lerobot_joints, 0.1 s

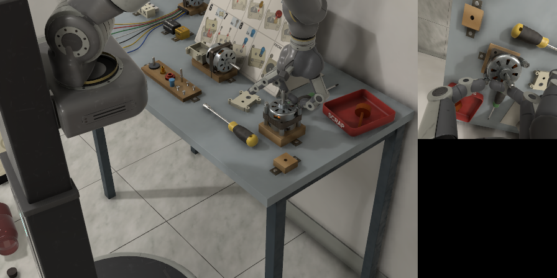R joints 34 49 34 108 -56 43 -98, 573 -58 99, 0 0 -100, -43 90 0, 7, tips 0 -16 158, 30 125 157, 0 14 160, -30 124 157. Torso joints 858. Camera -217 -1133 1046, 34 70 -62, 88 -47 -4
{"j1.pos": 34.0, "j2.pos": 49.1, "j3.pos": 34.3, "j4.pos": 108.3, "j5.pos": -56.2, "j6.pos": 43.0, "j7.pos": -97.6, "grip.pos": 5, "thumb_x.pos": 0.0, "thumb_y.pos": -16.2, "thumb_z.pos": 158.3, "index_x.pos": 30.3, "index_y.pos": 124.9, "index_z.pos": 156.7, "middle_x.pos": 0.0, "middle_y.pos": 14.0, "middle_z.pos": 160.1, "ring_x.pos": -30.3, "ring_y.pos": 123.8, "ring_z.pos": 157.3, "t1.pos": 858.3}

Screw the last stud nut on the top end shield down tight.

{"j1.pos": 34.4, "j2.pos": 49.2, "j3.pos": 34.8, "j4.pos": 108.3, "j5.pos": -56.8, "j6.pos": 43.3, "j7.pos": -95.4, "grip.pos": 0, "thumb_x.pos": 0.0, "thumb_y.pos": -16.2, "thumb_z.pos": 157.3, "index_x.pos": 30.3, "index_y.pos": 124.5, "index_z.pos": 157.1, "middle_x.pos": 0.0, "middle_y.pos": 9.4, "middle_z.pos": 160.1, "ring_x.pos": -30.3, "ring_y.pos": 124.2, "ring_z.pos": 157.0, "t1.pos": 857.4}
